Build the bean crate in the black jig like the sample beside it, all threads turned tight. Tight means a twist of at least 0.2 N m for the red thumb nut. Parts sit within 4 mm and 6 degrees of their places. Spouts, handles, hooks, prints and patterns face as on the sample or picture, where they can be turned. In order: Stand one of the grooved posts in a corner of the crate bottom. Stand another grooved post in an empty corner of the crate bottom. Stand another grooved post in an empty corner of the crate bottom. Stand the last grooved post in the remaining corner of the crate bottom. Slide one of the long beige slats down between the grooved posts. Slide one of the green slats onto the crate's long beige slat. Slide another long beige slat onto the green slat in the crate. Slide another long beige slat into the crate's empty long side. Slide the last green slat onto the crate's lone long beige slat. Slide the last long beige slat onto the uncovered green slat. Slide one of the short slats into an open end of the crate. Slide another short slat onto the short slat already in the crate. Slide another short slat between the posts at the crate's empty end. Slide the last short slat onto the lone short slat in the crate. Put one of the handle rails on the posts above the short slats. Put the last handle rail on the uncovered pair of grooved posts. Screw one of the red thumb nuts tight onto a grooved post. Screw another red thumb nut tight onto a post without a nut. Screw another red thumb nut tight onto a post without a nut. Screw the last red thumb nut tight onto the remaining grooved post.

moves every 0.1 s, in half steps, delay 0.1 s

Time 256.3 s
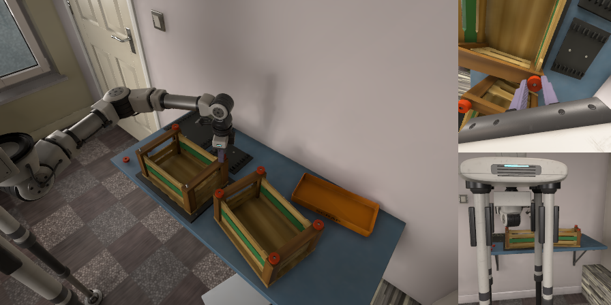C545 R492684428499600500516500599027e405635446

R500500500500502500511
hold
hold
hold
hold
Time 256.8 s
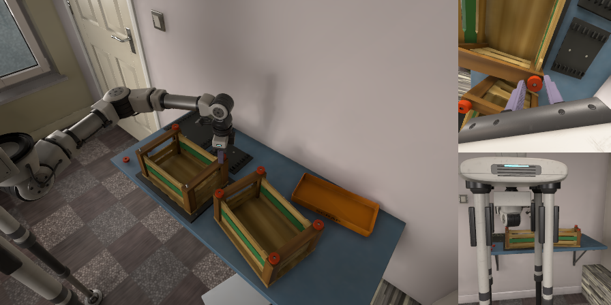C545 R492684427499600500516500599038e405635446

hold
R500500500500492500500
R500500500500456500500
R500500500500416500500
R500500500500396500500
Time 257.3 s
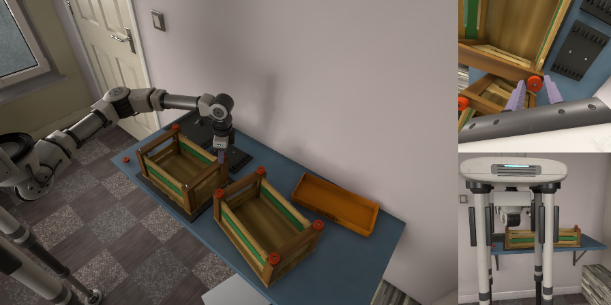C545 R492684427499600500496500600038e405634446

R500500500500392500500
R500500500500390500500
R500500500500390500462
R500500500500390500500
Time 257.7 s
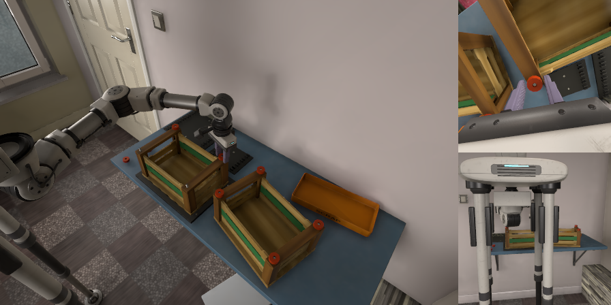C545 R492684427499600500426500567038e405633446

R500500500500398500500
R500500500500434500500
R500500500500482500500
R500500500500540500500
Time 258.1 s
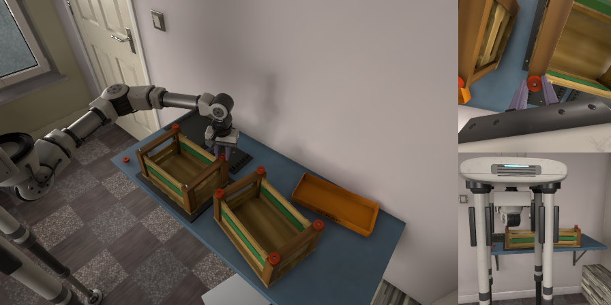C545 R492684427499600500401499516027e405632446

R500500500500586500500
R500500500500608500500
R500500500500604500500
R500500500500570500500
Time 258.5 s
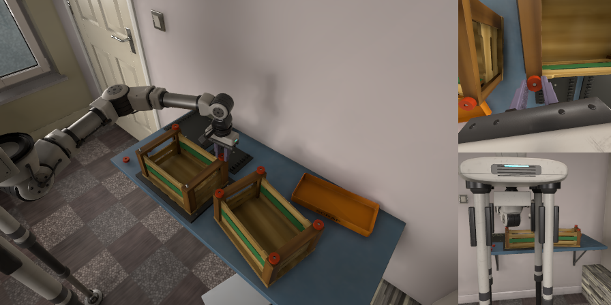C545 R492684428499600500426500567027e405633446

R500500500500484500500
hold
hold
hold
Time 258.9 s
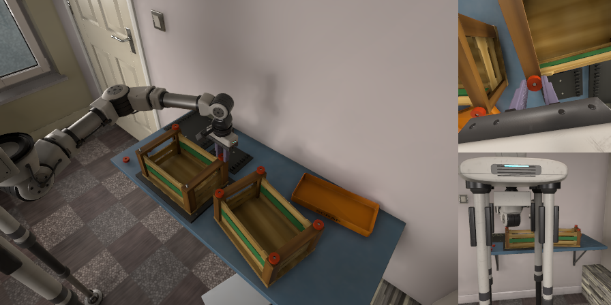C545 R492684427499600500426500568027e405632446

hold
R500500500500518500500
R500500500500532500500
R500500500500528500500
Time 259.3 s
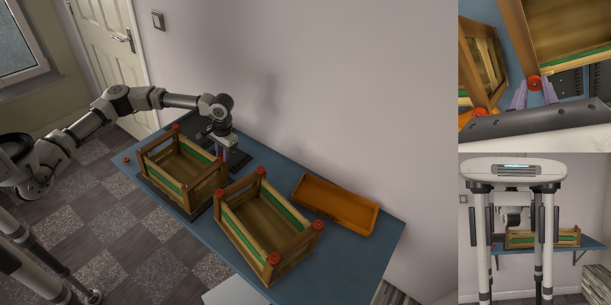C545 R492684428499600500433500574028e405633446

hold
hold
R500500500500504500513
hold
hold
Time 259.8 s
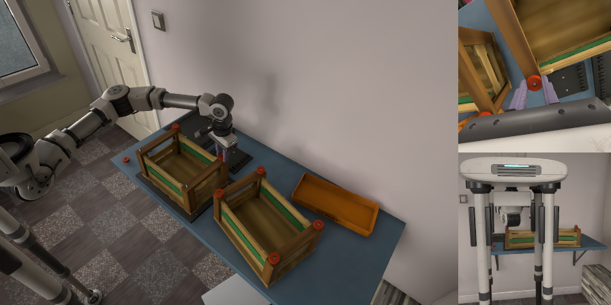C545 R492684428499600500437500578028e405633446

hold
hold
hold
hold
hold
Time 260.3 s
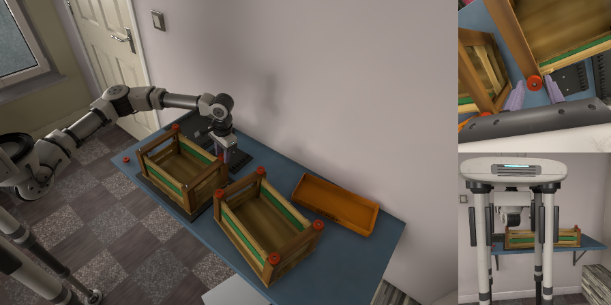C545 R492684428499600500438500578041e405633446

R500482500500500500505
R496464502500498500500
R481446510500492500500
R458442523500482500500
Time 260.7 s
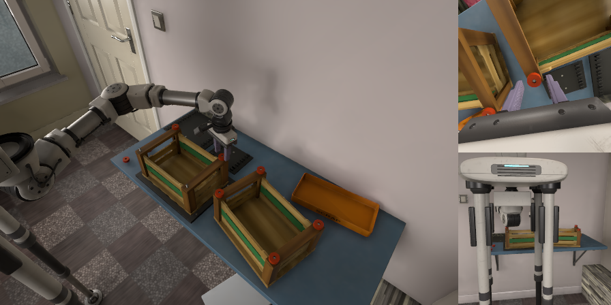C545 R491677428499600500436500577046e404629447

R434454539500458500500
R414474548500436500500
R405494556500422500500
R402502557499418502500
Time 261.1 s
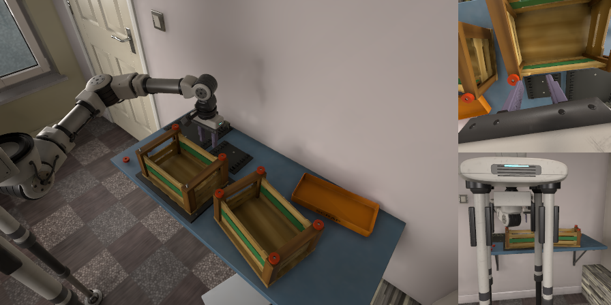C545 R474671438500600500411500545046e387625453

R403506555499416502500
R403506555499414502500
R403508555499414502500
R403508555500414500500
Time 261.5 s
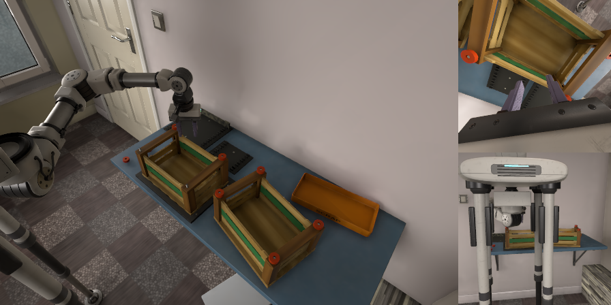C545 R454672449500600499401500485046e365624457

R403506555500414500500
R402506557499414502500
R402506557499414502500
R403506555500414500500
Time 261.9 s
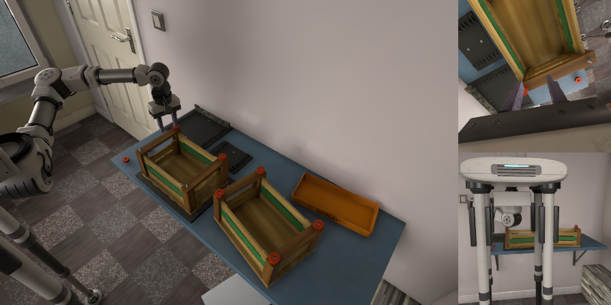C545 R433673461500600499429500430046e344622455

R404510554500414500500e412502477
R406520555500414500500
R415542550500414500500
R427564541500414500500
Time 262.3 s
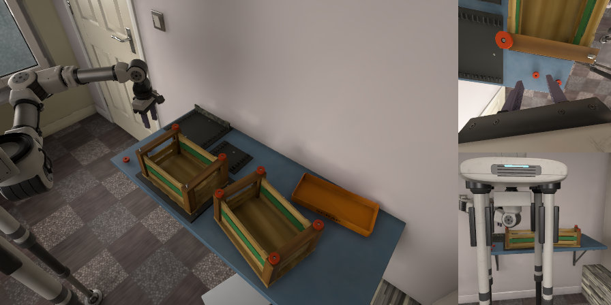C545 R414678472501600500484500401046e326623450

R446586531499416502500
R463600524499418502500
R477606515500428500500
R486600507502444501500
